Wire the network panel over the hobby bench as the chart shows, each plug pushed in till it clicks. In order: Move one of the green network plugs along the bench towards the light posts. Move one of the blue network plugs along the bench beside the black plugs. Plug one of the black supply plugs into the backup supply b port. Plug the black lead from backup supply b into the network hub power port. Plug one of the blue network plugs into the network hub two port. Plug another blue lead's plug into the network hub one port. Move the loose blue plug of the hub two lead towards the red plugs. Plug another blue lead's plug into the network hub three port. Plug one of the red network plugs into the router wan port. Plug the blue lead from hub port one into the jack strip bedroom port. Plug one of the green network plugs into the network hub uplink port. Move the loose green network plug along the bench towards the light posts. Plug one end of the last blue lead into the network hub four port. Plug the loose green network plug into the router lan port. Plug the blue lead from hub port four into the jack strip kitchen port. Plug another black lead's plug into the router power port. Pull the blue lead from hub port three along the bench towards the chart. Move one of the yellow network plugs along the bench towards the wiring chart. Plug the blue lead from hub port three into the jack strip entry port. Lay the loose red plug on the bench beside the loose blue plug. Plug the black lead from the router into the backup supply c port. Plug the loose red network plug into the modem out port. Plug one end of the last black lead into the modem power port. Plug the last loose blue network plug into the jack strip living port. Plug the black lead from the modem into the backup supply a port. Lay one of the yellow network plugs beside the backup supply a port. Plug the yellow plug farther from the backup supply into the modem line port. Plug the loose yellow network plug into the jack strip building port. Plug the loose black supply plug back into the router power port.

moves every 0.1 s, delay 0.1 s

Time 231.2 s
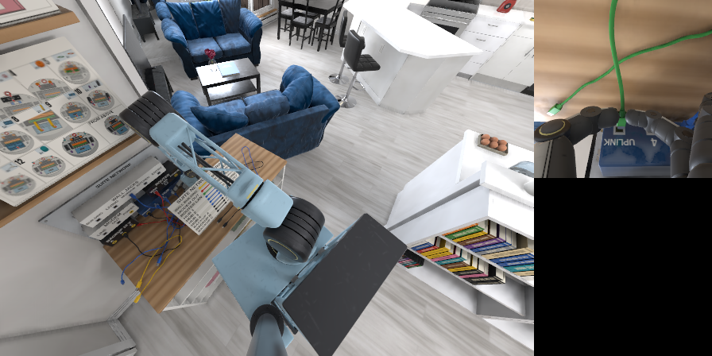C557 R376753409467593518443496418008t500483657i530618663m500513660r470626655e420582357

R498501504502500501500
R497501503502500502500
R496501502501500502500
R497500503
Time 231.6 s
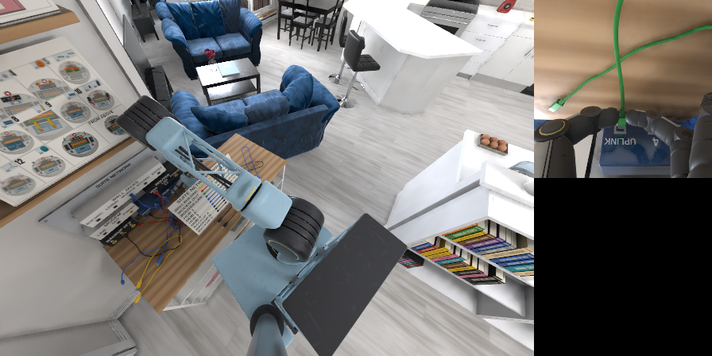C557 R375753410465591520443496418008t500483657i530618663m500513660r470626655e417584354

R497500503501500501500
R496500503501499502500
R495501502500497502500
R496500504499497501500
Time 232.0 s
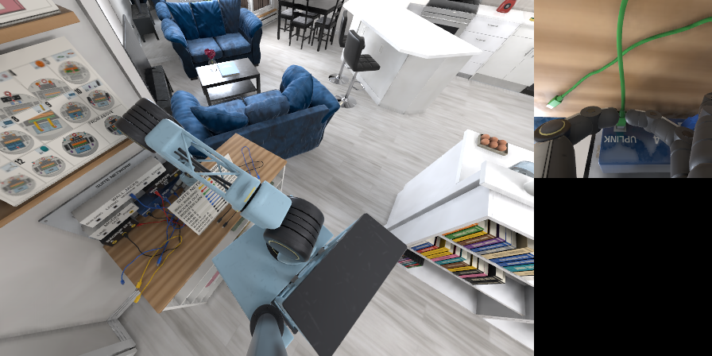C557 R373753411463591520445496416008t500483657i530619662m500513660r470626655e417585354

R495500504499498501500
R494500503
R494500503500499500500
R494500504
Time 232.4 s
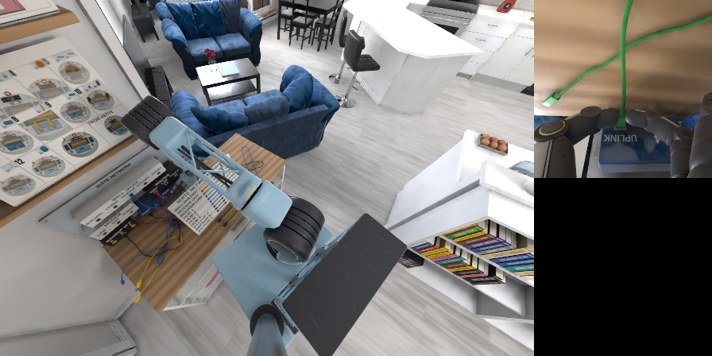C557 R372753412462591519447495415008t500482657i530619662m500514660r470626655e419585357

R494500504
R493500503i500506495
hold
R494500503
